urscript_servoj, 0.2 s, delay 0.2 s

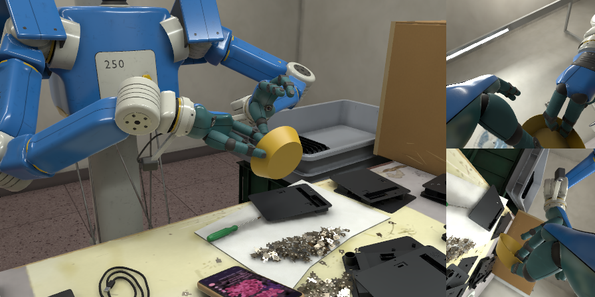R joints 42 24 -28 97 -98 54 69, 611 73 921, 73 56 -38, -62 79 -2, 0, tips 13 40 124, 21 51 126, 4 54 125. L joints 29 62 -51 128 -55 -51 113, 583 127 967, 89 -33 -32, -33 1 -94, 96, tips 16 12 123, 21 -106 124, 4 -106 126. Torso joints 502. Base. Camera 1134 -313 1155, -81 48 -33, 51 86 0
servoj([0.7286, 0.4258, -0.4894, 1.6956, -1.7121, 0.9501, 1.2065]) # right
rq_move(255) # right
set_thumb([0.013, 0.040, 0.124]) # right
set_index([0.021, 0.051, 0.126]) # right
set_middle([0.004, 0.054, 0.125]) # right
servoj([0.5136, 1.0773, -0.8926, 2.2313, -0.9642, -0.8938, 1.9725]) # left
rq_move(0) # left
set_thumb([0.016, 0.012, 0.123]) # left
set_index([0.021, -0.106, 0.124]) # left
set_middle([0.004, -0.106, 0.126]) # left
set_torso([0.502])
set_base([0.000, 0.000, 0.0000])

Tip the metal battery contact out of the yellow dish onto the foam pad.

set_thumb([0.017, 0.061, 0.114]) # right
set_index([0.020, 0.041, 0.121]) # right
set_middle([0.004, 0.047, 0.122]) # right
servoj([0.5130, 1.0772, -0.8922, 2.2313, -0.9655, -0.8938, 1.9731]) # left
set_thumb([0.016, 0.013, 0.123]) # left
set_middle([0.004, -0.107, 0.125]) # left
set_base([0.000, 0.000, 0.0005])
